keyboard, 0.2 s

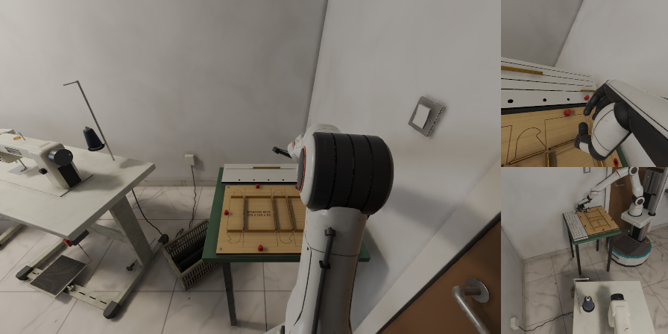R 239 610 700, -1 100 0, 63 0 77, 8, tips 24 46 154, 25 88 157, 9 62 106, -14 57 93, -30 55 85. Base. Head -23 36. Camera 1473, 0 59 81, 100 0 0

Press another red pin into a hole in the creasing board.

> d15 w19 e8
